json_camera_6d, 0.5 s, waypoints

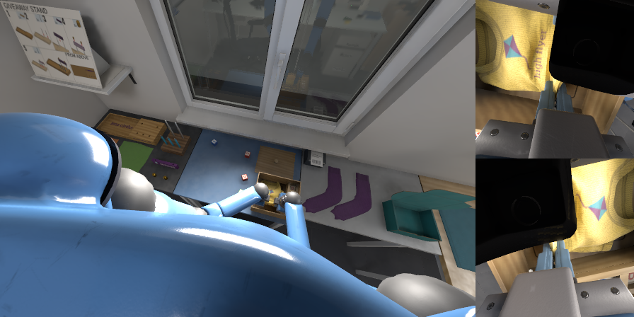R 232 271 926, -8 37 93, 26 -89 38, 8. L 138 247 937, 14 43 89, -26 89 -38, 7. Base. Camera 986, 0 -48 -88
{"right": {"position": [0.232, 0.271, 0.926], "rotation": [-0.962, -0.270, 0.030, 0.261, -0.888, 0.378], "gripper": 0.008}, "left": {"position": [0.138, 0.247, 0.937], "rotation": [0.956, 0.178, -0.235, -0.260, 0.886, -0.384], "gripper": 0.007}, "base": [0.000, 0.000, 0.000]}

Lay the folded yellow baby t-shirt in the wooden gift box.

{"right": {"position": [0.231, 0.276, 0.926], "rotation": [-0.961, -0.274, 0.029, 0.262, -0.874, 0.409], "gripper": 0.007}, "left": {"position": [0.137, 0.254, 0.937], "rotation": [0.957, 0.178, -0.229, -0.261, 0.875, -0.409], "gripper": 0.005}, "base": [0.000, 0.000, 0.000]}
